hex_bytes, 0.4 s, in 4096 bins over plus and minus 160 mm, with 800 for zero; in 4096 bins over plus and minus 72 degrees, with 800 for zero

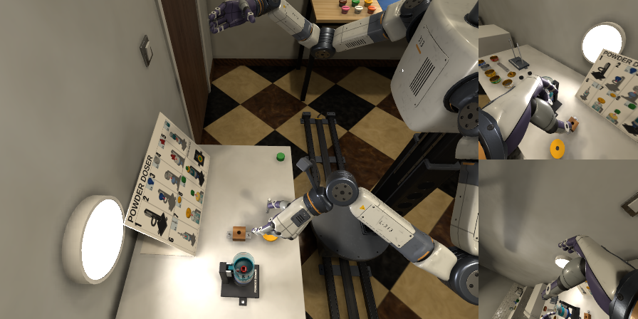R -29 392 779, -5 -10 -99, -100 0 5, 96, tips 15 -12 123, 21 106 124, 4 106 125, -13 107 122, -28 104 102. L 53 685 297, -54 77 35, 55 1 84, 47, tips 15 -4 124, 15 -90 126, 7 -43 74, -10 -40 64, -22 -39 59. Camera 1734, -2 81 58, 100 2 0

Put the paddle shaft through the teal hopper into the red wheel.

8008008008008008000008008008008008008008008008008008008008008008007B3C489357FF7F57F88238008008008008008008008008008007FF80C800800800
